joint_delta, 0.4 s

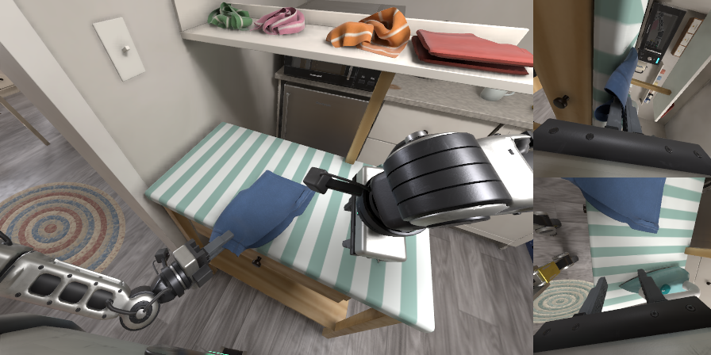R joints 85 37 -86 144 70 -100 17, 304 -109 1037, 32 -2 -95, 94 -5 32, 54. L joints 40 60 -118 117 -86 -60 42, 315 138 881, 81 -57 -14, 14 -4 99, 5. Torso joints 483. Base. Head 9 49. Camera 117 12 1353, 65 10 -75, 15 -99 0

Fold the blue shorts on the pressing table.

L505505502509512509491495 B500500500 E500499
